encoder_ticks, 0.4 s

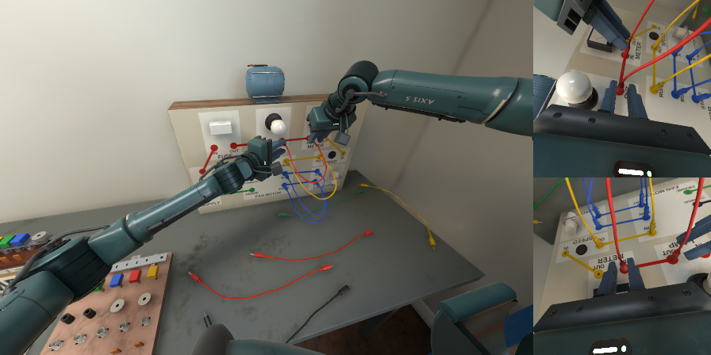R joints 122 55 -112 97 -95 66 -136, 584 -296 277, 59 0 -81, 0 100 0, 19. L joints 66 8 -71 83 9 -19 144, 587 -184 260, 60 -80 1, 0 -1 -100, 19. Torso joints 330. Base. Head -14 35. Camera 115 -21 495, 79 -20 -57, -24 -97 0
3441,2671,776,3154,963,2795,501,19,2804,2134,1242,2988,2147,1835,3691,19,330,0,0,2048,1889,2447

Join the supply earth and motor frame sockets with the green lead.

3483,2699,795,3216,975,2848,526,19,2783,2208,1247,3127,2153,1752,3678,19,330,0,0,2048,1887,2447
